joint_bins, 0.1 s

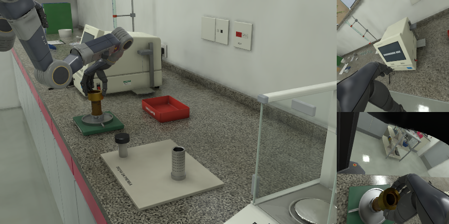R joints 11 28 2 72 34 -115 -108, 445 -196 139, 0 0 -100, -28 96 0, 51, tips 15 15 124, 21 81 125, 4 80 125, -12 74 122, -28 76 109. L joints -54 59 57 112 -44 -98 -31, 492 142 370, 0 0 -100, -100 0 0, 96, tips 15 12 123, 21 -106 124, 4 -106 125, -13 -107 122, -28 -104 102. Torso joints 828. Base. Camera -598 -1092 550, 82 45 -35, 48 -88 -1

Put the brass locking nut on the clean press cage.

131 124 128 144 132 130 152 96 128 128 128 128 128 128 128 128 128 128 128 128 128 128 128 128 129 128 128 128 128 128 255 128 128 128 128 128 128 128 128 128 128 128 128 128 128 128 127 128 128 128
